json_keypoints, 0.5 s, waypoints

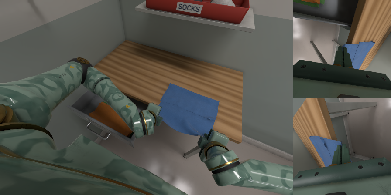R 395 -139 812, 64 -1 -77, -77 3 -64, 3. L 405 99 812, 63 -3 -77, 77 -3 63, 2. Base. Head 26 54. Camera 159 32 1302, 52 25 -81, 44 -90 0
{"right": {"points": [318.4, -138.1, 903.9, 404.1, -139.6, 819.1, 386.5, -139.0, 804.5]}, "left": {"points": [328.7, 102.7, 904.6, 413.1, 98.9, 818.7, 396.2, 99.4, 804.8]}, "base": [0.0, 0.0, 0.000], "head": [0.450, 0.949]}

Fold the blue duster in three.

{"right": {"points": [316.5, -137.9, 904.4, 403.0, -139.6, 820.4, 384.4, -138.9, 804.7]}, "left": {"points": [327.9, 102.3, 906.0, 411.2, 98.8, 819.1, 394.8, 99.4, 805.9]}, "base": [-72.2, -1.0, -0.001], "head": [0.451, 0.949]}
